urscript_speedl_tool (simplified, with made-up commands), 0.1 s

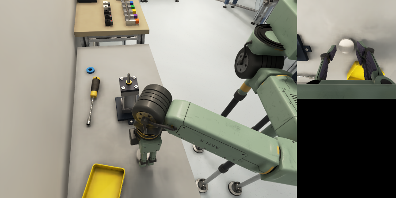R 31 540 219, -1 100 0, 23 1 -97, 58. Base. Camera 584, 6 78 62, 100 -8 0

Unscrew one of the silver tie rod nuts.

speedl(in_tool([-0.008, -0.030, -0.229, 0.02, 0.07, 0.00]), a=5)
rq_move(216)
set_base([0.000, 0.000, 0.00])
